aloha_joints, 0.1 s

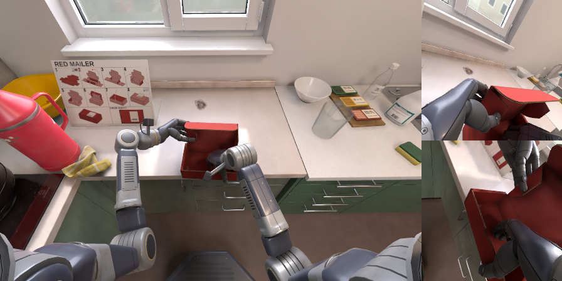R joints -26 12 4 95 4 -77 -14, 447 -29 822, -8 -10 -99, 81 57 -12, 73, tips 15 4 124, 21 97 125, 4 88 125, -13 90 121, -27 91 109. L joints -7 20 21 81 56 -73 1, 548 68 933, -5 -88 -47, -100 6 0, 27, tips 16 -27 124, 21 -68 125, 4 -70 124, -13 -67 121, -27 -68 109. Torso joints 613. Base. Head 0 52. Camera 104 0 1467, 62 0 -79, 0 -100 0
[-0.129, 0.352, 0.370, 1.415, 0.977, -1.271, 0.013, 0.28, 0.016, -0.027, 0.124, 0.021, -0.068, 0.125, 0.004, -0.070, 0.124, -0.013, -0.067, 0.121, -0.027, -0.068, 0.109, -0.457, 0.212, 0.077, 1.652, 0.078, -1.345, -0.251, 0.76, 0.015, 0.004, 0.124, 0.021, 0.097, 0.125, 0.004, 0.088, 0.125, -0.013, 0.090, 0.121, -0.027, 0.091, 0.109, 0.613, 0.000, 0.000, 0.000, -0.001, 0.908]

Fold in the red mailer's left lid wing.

[-0.127, 0.365, 0.368, 1.398, 0.973, -1.267, 0.011, 0.11, 0.016, -0.033, 0.123, 0.021, -0.066, 0.125, 0.004, -0.068, 0.124, -0.013, -0.065, 0.121, -0.027, -0.066, 0.109, -0.459, 0.226, 0.075, 1.611, 0.061, -1.363, -0.245, 0.78, 0.015, 0.005, 0.124, 0.022, 0.101, 0.124, 0.004, 0.089, 0.125, -0.013, 0.090, 0.121, -0.027, 0.091, 0.109, 0.612, 0.000, 0.000, 0.000, -0.001, 0.908]
